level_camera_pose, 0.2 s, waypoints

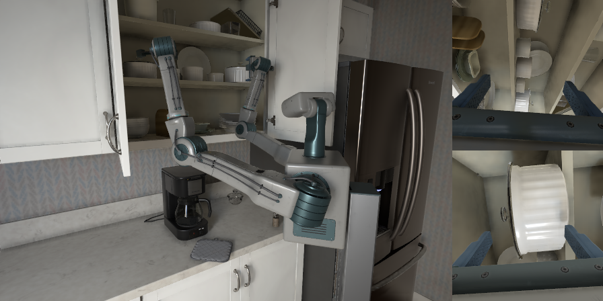R 133 -213 1601, -30 0 95, 0 100 0, 110. L -247 -195 1114, -18 0 98, 0 -100 0, 110. Camera 712, 0 17 98, 100 1 0
R533447650470500595500600500110 L438451528482500598500400500110

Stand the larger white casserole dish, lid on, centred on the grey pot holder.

R533451650 L438451529
